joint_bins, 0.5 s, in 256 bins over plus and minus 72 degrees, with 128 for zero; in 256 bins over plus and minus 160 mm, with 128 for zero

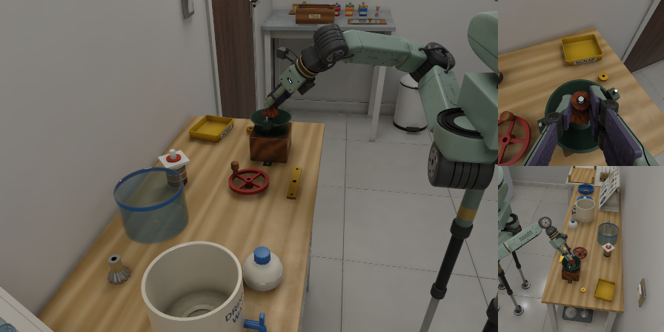R joints 96 104 -59 125 -98 87 63, 658 -245 176, 59 -34 -73, -49 -87 0, 22. Torso joints 538. Base. Camera 573 771 623, 13 -83 -55, -99 -13 -5

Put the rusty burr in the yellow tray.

125 135 137 113 138 133 118 30 128 128 128 128
